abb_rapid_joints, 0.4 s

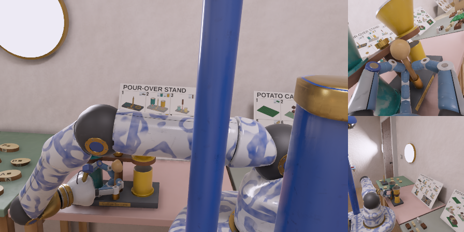R joints -94 79 -20 70 -43 98 -69, 317 366 84, 72 -69 -3, -39 -38 -84, 12, tips 0 -10 132, 17 12 133, -9 4 133. Torso joints 541. Base. Camera -491 204 537, 95 1 -30, 2 -100 5
MoveAbsJ [-94.1,79.1,-20.3,69.9,-42.5,97.7,-69.1], vmax, fine, tool0;
g_MoveTo 11.6;
Set_thumb [0.0,-10.3,132.0];
Set_index [17.4,12.1,133.4];
Set_middle [-9.3,3.7,132.7];
Set_torso [541.3];
Set_base [0.0,0.0,0.0];

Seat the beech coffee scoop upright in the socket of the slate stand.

MoveAbsJ [-94.2,79.1,-20.3,69.9,-42.5,97.6,-69.0], vmax, fine, tool0;
g_MoveTo 29.7;
Set_thumb [0.0,-20.9,132.1];
Set_index [21.7,12.8,132.2];
Set_middle [-18.6,10.0,132.7];
